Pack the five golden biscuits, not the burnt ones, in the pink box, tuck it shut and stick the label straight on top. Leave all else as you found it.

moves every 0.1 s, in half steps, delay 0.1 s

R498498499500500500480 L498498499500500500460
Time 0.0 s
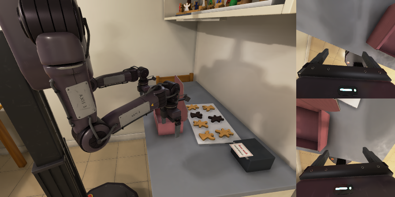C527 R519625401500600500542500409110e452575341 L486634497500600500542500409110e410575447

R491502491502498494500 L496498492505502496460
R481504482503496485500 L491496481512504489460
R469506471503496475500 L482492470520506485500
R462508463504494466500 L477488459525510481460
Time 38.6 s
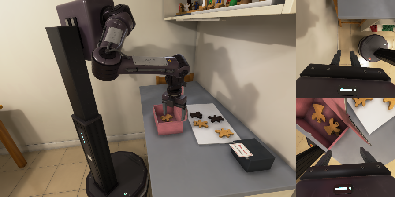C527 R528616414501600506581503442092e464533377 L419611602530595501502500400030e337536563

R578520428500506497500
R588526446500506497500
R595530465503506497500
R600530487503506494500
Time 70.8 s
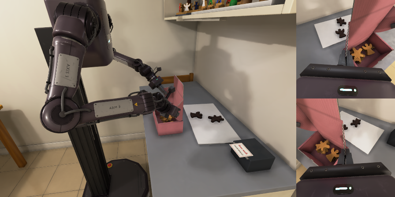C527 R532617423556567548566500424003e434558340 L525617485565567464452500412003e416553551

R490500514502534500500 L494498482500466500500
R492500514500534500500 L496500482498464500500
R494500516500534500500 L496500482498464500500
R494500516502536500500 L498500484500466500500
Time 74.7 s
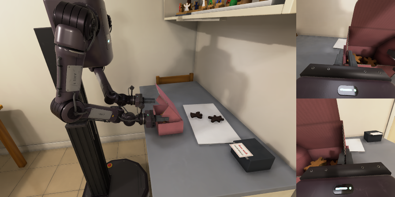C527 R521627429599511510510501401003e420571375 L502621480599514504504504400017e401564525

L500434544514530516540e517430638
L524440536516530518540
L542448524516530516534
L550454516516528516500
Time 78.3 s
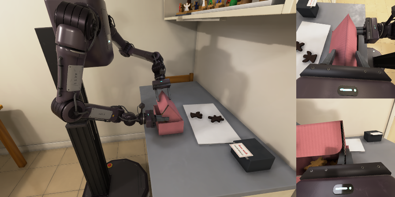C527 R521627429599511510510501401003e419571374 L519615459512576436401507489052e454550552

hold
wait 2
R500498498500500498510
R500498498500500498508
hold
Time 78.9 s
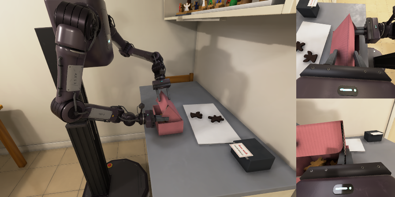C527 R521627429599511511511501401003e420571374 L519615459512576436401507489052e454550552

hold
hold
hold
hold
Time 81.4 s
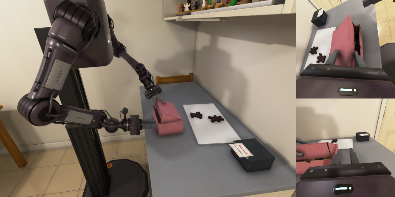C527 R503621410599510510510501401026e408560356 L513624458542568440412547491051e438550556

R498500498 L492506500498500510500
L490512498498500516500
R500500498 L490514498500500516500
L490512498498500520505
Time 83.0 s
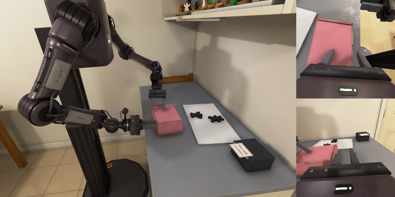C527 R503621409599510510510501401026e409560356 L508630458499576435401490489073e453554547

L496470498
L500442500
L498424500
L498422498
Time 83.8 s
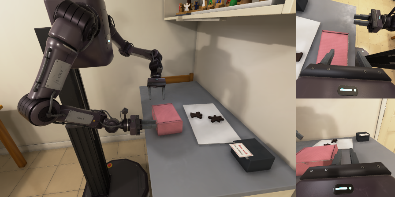C527 R503621409599510510510501401026e409560356 L507610458499576436401490489072e454549553

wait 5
L498498498
hold
hold
R498480498
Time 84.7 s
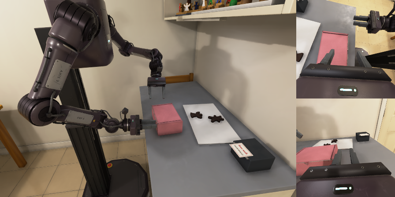C527 R503621409599510510510501401026e409560356 L507610458499576435401489489072e454549552

R498458498
R496442500
R496432500
R498426498
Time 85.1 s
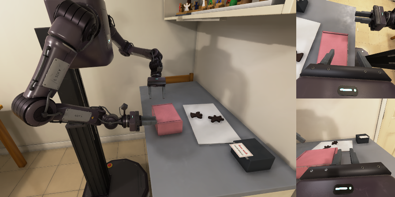C527 R503612410599511510510501401026e407556350 L507610458499576435401490489072e454549552

R500426498
R498428500
R498434500
R498448500
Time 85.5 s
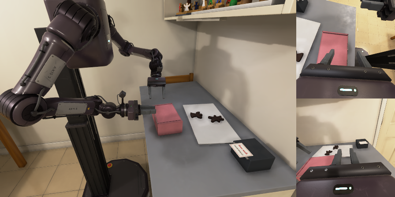C527 R503598409599511510510501401026e407551345 L507610458499576435401490489072e454549552

R498462500
R498480500
hold
hold
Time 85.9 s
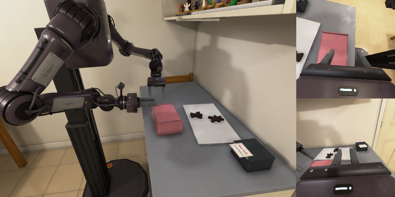C527 R503589409599511510510501401026e406549342 L507610458499576435401490489072e454549552

hold
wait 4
B500498501
B500490505
B500479510
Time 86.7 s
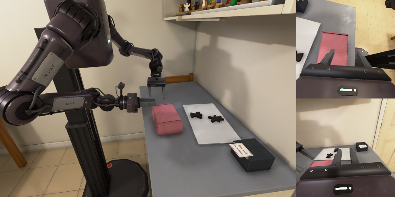C527 R503589409599510511511500401026e407549340 L507610457499576435401490489072e454549551

R500500492 B499469514
B499460518
B499452522
B500446525
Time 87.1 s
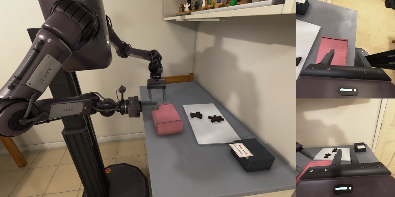C527 R506589398598510515515501401026e412548328 L507610447502576435402490484072e451549541

B500443527
B500441528
B500441528
B500443528
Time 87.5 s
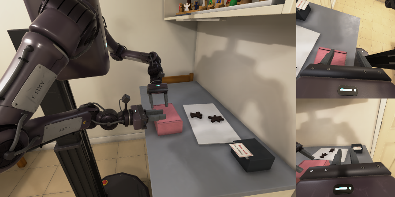C527 R512589380597510523524501403026e424549303 L510610429508576436403490476072e445549518

B500447526
B500451523
B500458519
B499468515
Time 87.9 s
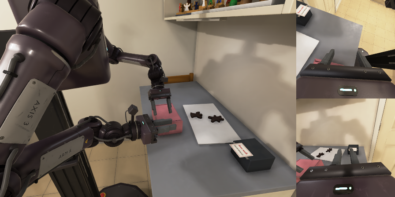C527 R520589362594510532532501405026e440549276 L513610410513577437406490468072e441549492

B499478511
B500488506
hold
hold
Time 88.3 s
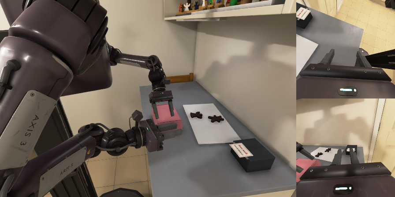C527 R522589358594510534534501406026e444549270 L514610406514577437406490466072e440549486

hold
hold
hold
hold
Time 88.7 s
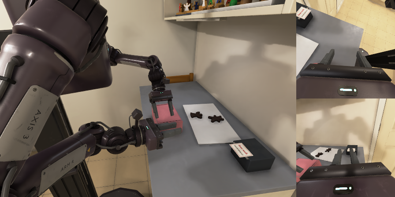C527 R521589359594510533534501406026e444549271 L514610407514576437406490466072e440549487

R499508498e500510500 L499508498e500510500
R498524500e500526500 L498524501e500526500
R498538501e500540500 L498540501e500538500
R498546501e501544502 L500546500e500542498
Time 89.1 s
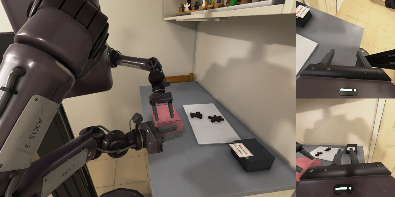C527 R522593359594510533534501406026e444551270 L514614407514576437406490466072e440551486

R498546500e499542504 L498544500e500542498
R499538498e500540500 L498538500e500540500
R499524498e501532496 L498524500e501532502
R498508500e503516497
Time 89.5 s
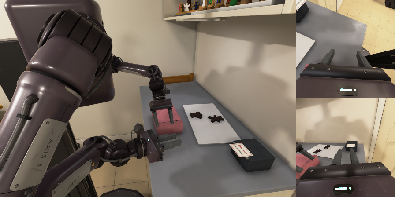C527 R522603359594510533534501406026e444562270 L514624407514576437406489466072e440562486

hold
hold
hold
hold
R526502504498500510500 L521502491506500493500
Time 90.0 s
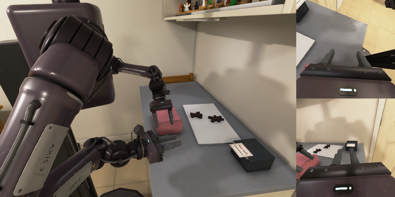C527 R522603359594510533534501406026e444562270 L514623407514576437406490466072e440562487

R557508511497500520475 L547504482510500484469
R582512517495500528500 L569504477511500478500
R596514521494498534500 L580504474515502473500
R597514525491498537500 L583504472514502468500
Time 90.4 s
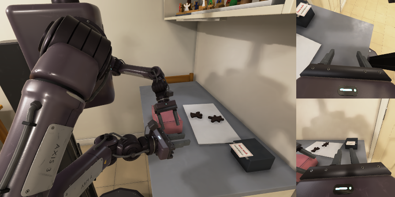C527 R536605362591526533533504406026e452567272 L526624403524578442406504466072e448566482

R592516526491500539500 L581504472512504466500
R588518527491500539500 L574506474512506466500
R587522525489500537500 L571506478510506467500
R586524520487502536500 L571506480508506467500
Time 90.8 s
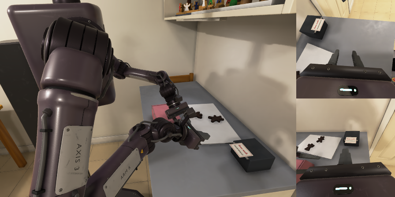C527 R555608368581550531533506406000e462573277 L542626398539576448408527471041e453568477

R583526516487502538500 L567508479508508465500
R580528509487500538500 L563508478508508465500
R577530504485500536500 L558508479508508467500
R573530503485500536500 L556508480508508467500
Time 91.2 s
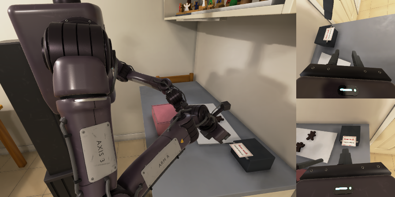C527 R577615371562575523529505404000e477585302 L559628392555566450418553480041e459571470

R573530505487500536500 L554510480506508466500
R571530504487500536500 L552510479506508466500
R569528502485498536500 L550510481508508465500
R566528497486498534500 L546510480508506467500
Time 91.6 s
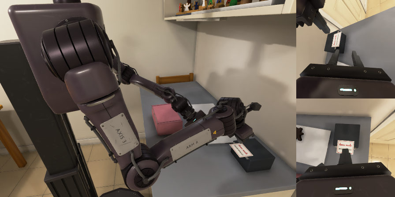C527 R594622372539591514527503404000e496583326 L572631388567554449433573488041e464573462

R561528496486500532500 L540510481507506469500
R546526497490502524500 L531508483506504477500
R531522497492502515500 L524506487504502484500
R513514497 L510502494
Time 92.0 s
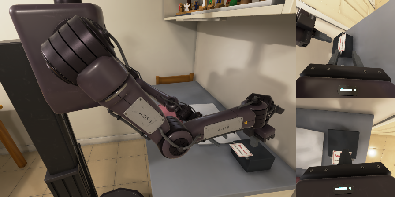C527 R606629372518598506527501404000e515571334 L581633384575542449448586495041e468574455

R501502496
R496498499500500500500 L496498501
hold
hold
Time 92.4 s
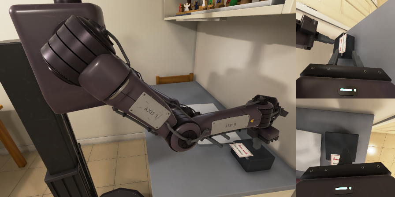C527 R608630371516599505527500404000e516570334 L581633383576541449450587495041e469574454

hold
hold
R496498499
R494498499 L495496503
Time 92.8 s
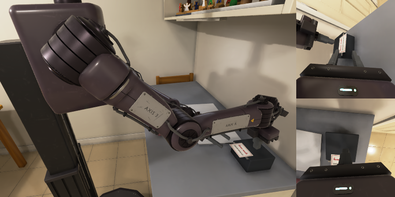C527 R608630371516599505527500404000e516570334 L582634383576541449450587495041e469574454

R494496501
hold
hold
hold
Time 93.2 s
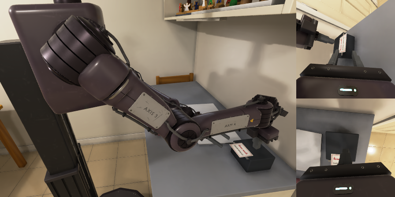C527 R607630371516599505527500404000e515570334 L581633383576541449450587495041e468574454

R499510498 L510498492
R499522498 L522500485500502500500
R499522496500502500500 L525500481
R499516498 L520502484
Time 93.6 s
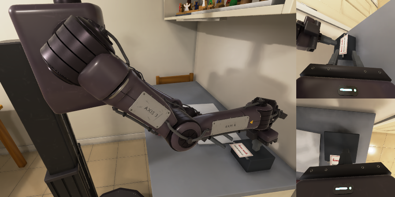C527 R608634371516599505526500403000e516570334 L585634381575541448450586496041e472573450

R496512499 L518502486
R496508501 L515500487
R496506501
hold
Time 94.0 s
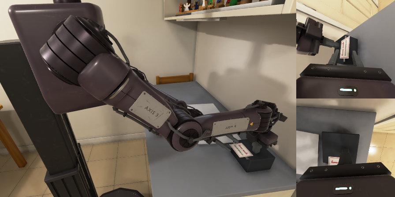C527 R608635370517598505526500403000e516570334 L589634378575541448450587496041e476572445

L500500502
L500500502500500500460
hold
hold
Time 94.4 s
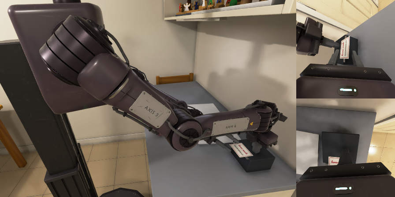C527 R608635370517599505526500403000e516570334 L589634378575541448450586496041e476572445

hold
hold
hold
hold
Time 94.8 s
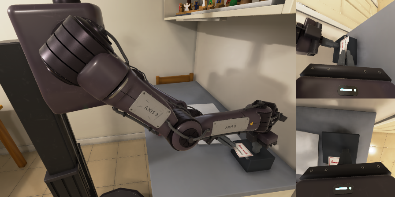C527 R608635370517598505526500403000e516569334 L589634378575541448450587496000e476572445

L502500500500500500500
hold
hold
L500486500
L498472500
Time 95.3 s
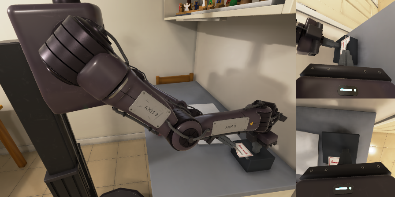C527 R608635370517598505526500403000e516569334 L589634378575541448450586496000e476572446

L496460499
L494450499
L490452498
hold
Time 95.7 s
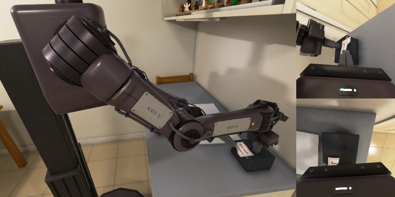C527 R608635370516599505526500403000e516570334 L589628377575542448449586496000e475571450

hold
hold
hold
hold
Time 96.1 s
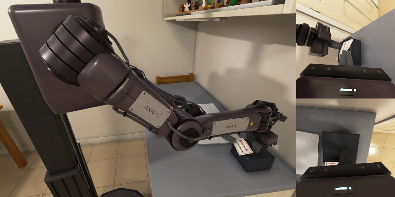C527 R608635371517598505526500403000e516570334 L588627378575541448450586496000e474571450

L500500502
hold
hold
hold
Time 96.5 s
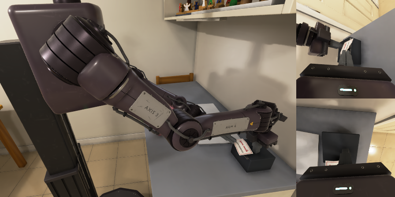C527 R608635371517598505526500403000e516570334 L588628378575541448450587496000e474571450

R494490501 L477494517
R494472501 L454490536
R497460503 L437488559500500502500
R493464503 L426488571499500504500e444492579
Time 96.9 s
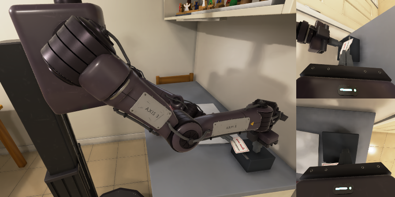C527 R608632370516599505526500403000e516570334 L582627383575541448450586496000e467572460

R494478501 L424490577499498504500e440486578
L426490577499498504500
L428492577499500506500
L428492577499500506500
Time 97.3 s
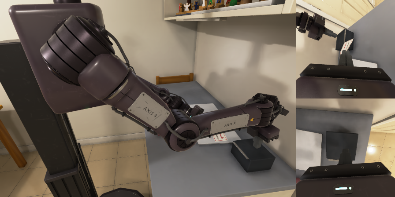C527 R607628371516599505526500403000e515570334 L566624401574544449447584495000e452568477

L428494579499500506500
L428494579499500506500
L428492579499500506500
L428494578498498508500
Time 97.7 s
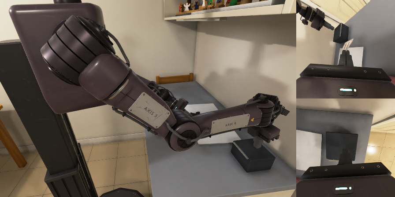C527 R607628371516599505526500403000e515570334 L550623418572547449443582494000e437559489

L430496578498498510500
L430496578498498510500
R499498498 L430500580498498510500
L430502580500500510500
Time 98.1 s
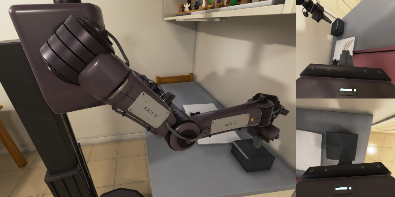C527 R607628371516599505526500403000e515570334 L536622434570551449438578492000e426550496

L432504578500500510500
L436506571500498510500
L447506557500498508500
R499498498 L462504540499498506500
